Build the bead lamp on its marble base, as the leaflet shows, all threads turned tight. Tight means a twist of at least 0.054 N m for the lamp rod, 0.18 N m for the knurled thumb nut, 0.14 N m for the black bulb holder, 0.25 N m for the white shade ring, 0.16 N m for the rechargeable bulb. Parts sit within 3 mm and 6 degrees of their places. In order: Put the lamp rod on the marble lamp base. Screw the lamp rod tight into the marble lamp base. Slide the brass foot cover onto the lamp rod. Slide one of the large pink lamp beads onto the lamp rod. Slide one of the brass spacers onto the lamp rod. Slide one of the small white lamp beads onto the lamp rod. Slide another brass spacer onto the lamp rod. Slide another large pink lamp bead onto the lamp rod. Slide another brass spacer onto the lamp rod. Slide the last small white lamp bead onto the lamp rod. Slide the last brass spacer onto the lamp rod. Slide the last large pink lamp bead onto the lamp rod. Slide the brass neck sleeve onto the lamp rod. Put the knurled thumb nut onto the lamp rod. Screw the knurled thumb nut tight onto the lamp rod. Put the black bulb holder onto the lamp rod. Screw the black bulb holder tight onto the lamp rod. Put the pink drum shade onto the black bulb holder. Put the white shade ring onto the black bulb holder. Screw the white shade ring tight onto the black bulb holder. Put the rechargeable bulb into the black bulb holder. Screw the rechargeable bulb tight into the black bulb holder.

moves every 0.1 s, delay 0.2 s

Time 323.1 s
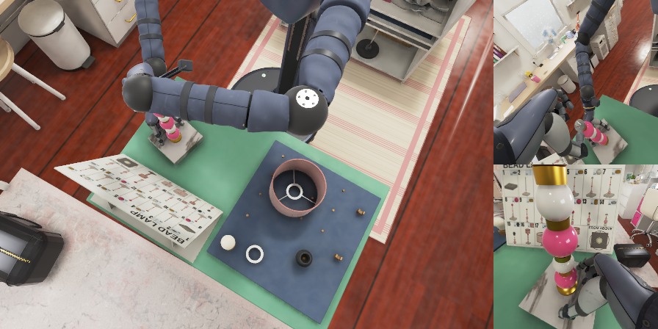C573 R435760360545581463436500423058t517498625i515597626m506543575r490541566l478539559e424688468 L444682356508599511560504420029t516484608i516424608m506457574r490460566l478461559e528637318

Rt489506500 L503502497506460497500t500495499i501506499m500500498r500500498l501500499e531482495
L501503498506460498500t500498499i500501500m501500500r500500501l501500500
Ri499499500 L499503499505464500500t500499500i500499501m500500501r500500501l500500501e517473502
L499504499505468501500m500500501r500500501
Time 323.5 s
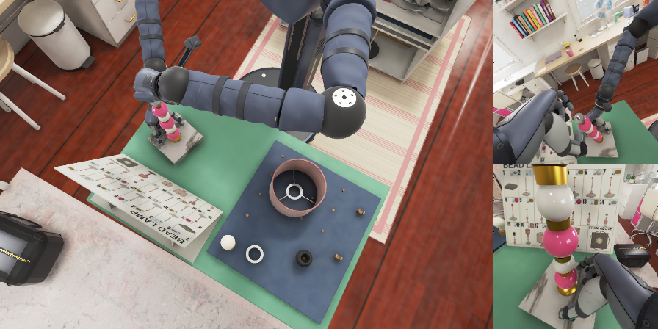C573 R435760360545581463436500423058t516497625i515597625m506543575r490541566l478539559e424687468 L447682355501597523597505474022t516480606i517429607m506457573r490460565l479461559e545629314

L498505499505470500500
L497506499505470500500e502499500
L495506499504470501500e499518496
Rt489506499 L493508498504467503500e493523496
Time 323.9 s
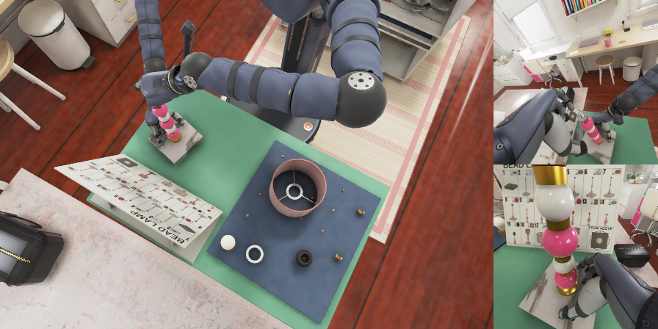C573 R435760360545581463436500423058t516497625i515597625m506543575r490541566l478539559e424687468 L447682356489596527598506519025t516481607i517426608m506457574r490460566l478461560e548622315

L491508498505462504500
Rt489505499 L490508500506460505500
Rt489506500 L489509501505460505500
L489510501505460505500e457506511
